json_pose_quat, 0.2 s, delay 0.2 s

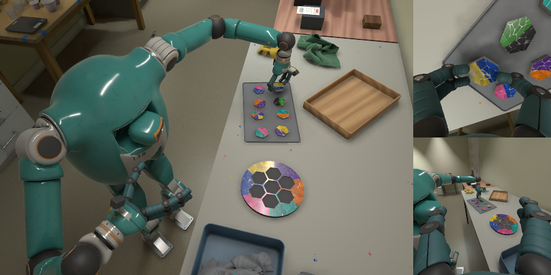R 377 -124 343, -5 100 -7, 100 5 4, 126, tips 0 -75 146, 12 74 147, -12 74 147. L 292 648 32, 0 1 -100, -19 -98 0, 42, tips 0 32 130, 12 -27 130, -12 -27 130. Base. Camera 705 -303 937, -43 45 -78, 78 62 -6
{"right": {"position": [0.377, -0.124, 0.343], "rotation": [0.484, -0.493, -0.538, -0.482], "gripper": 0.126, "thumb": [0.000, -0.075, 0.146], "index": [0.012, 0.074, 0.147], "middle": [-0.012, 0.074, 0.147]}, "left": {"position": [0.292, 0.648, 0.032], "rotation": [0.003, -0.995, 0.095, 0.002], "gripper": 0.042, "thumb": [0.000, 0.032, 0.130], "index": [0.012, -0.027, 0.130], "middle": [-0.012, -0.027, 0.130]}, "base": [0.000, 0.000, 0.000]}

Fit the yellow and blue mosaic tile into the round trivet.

{"right": {"position": [0.377, -0.124, 0.344], "rotation": [0.483, -0.493, -0.539, -0.483]}, "left": {"position": [0.316, 0.591, 0.047], "rotation": [0.004, -0.992, 0.124, 0.002], "gripper": 0.027, "thumb": [0.000, 0.025, 0.128], "index": [0.012, -0.022, 0.128], "middle": [-0.012, -0.022, 0.129]}}
